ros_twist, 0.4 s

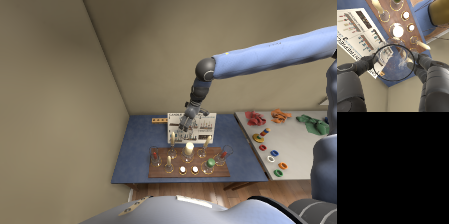R 566 -137 413, 3 7 -100, -81 59 2, 81, tips 0 -52 176, 15 51 178, -15 52 178. Base. Camera 137 -9 984, 68 0 -74, -1 -100 0

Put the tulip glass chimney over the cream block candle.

twist: {linear: {x: -0.131, y: -0.089, z: -0.116}, angular: {x: 0.01, y: 0.00, z: 0.00}}
gripper: {position: 0.066}
thumb: {thumb_x: 0.000, thumb_y: 0.000, thumb_z: 0.000}
index: {index_x: 0.000, index_y: 0.000, index_z: 0.000}
middle: {middle_x: 0.000, middle_y: 0.000, middle_z: 0.000}
cmd_vel: {linear: {x: 0.000, y: 0.000}, angular: {z: 0.002}}
